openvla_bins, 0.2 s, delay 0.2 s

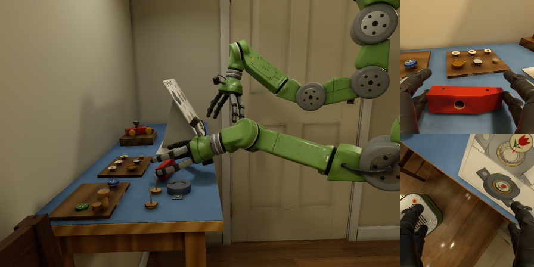R 92 -62 1007, -22 97 6, -60 -18 78, 126, tips 18 -74 147, 18 74 147, -18 74 147, -18 -74 147. L -100 74 775, -91 28 30, 24 -23 94, 108, tips 18 62 147, 18 -62 147, -18 -64 146, -18 64 146. Base. Camera 288, -3 -97 -23

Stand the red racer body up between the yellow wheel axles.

128 128 128 128 128 128 255 128 128 128 128 128 128 128 128 128 128 128 128 130 129 128 127 129 124 219 128 128 128 128 128 128 128 129 128 128 127 128 128 128 128
